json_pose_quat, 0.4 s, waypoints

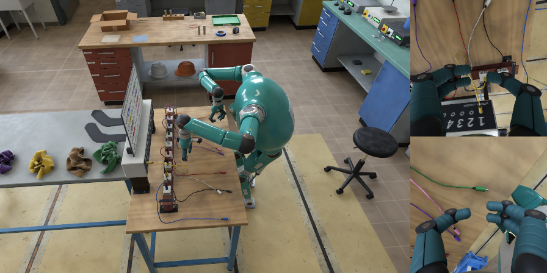R 271 5 106, 0 0 -100, -75 -66 0, 24, tips 0 -21 129, 12 20 130, -12 20 131. L 395 486 270, 0 0 -100, 2 100 0, 24, tips 0 21 129, 12 -20 130, -12 -20 130. Base. Camera 189 1370 1300, 9 -71 -70, -99 -11 -1
{"right": {"position": [0.271, 0.005, 0.106], "rotation": [0.002, -0.911, 0.413, 0.000], "gripper": 0.024, "thumb": [0.000, -0.021, 0.129], "index": [0.012, 0.020, 0.130], "middle": [-0.012, 0.020, 0.131]}, "left": {"position": [0.395, 0.486, 0.270], "rotation": [0.002, -0.012, -1.000, -0.001], "gripper": 0.024, "thumb": [0.000, 0.021, 0.129], "index": [0.012, -0.020, 0.130], "middle": [-0.012, -0.020, 0.130]}, "base": [0.000, 0.000, 0.000]}

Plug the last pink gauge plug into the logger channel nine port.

{"right": {"position": [0.271, 0.006, 0.106], "rotation": [0.001, -0.911, 0.413, 0.000], "thumb": [0.000, -0.022, 0.130], "index": [0.012, 0.021, 0.130], "middle": [-0.012, 0.021, 0.131]}, "left": {"position": [0.395, 0.488, 0.270], "rotation": [0.002, -0.011, -1.000, 0.000]}, "base": [-0.003, 0.035, 0.205]}
